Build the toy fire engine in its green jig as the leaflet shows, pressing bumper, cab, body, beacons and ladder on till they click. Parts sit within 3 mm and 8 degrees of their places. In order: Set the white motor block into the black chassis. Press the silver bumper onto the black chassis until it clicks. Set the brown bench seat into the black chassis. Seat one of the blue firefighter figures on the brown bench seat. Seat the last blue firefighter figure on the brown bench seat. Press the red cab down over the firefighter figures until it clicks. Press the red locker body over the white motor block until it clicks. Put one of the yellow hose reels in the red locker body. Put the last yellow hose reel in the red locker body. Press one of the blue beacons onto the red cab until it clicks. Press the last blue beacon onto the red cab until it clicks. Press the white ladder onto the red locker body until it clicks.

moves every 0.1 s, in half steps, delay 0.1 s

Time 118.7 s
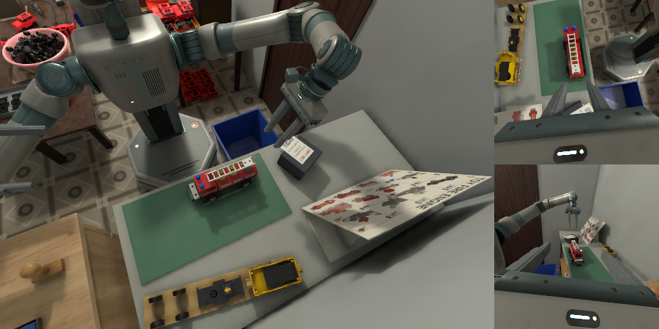C564 R393618309597513518518503402128e296686312 L527640342463591481457500590049e552607434

done
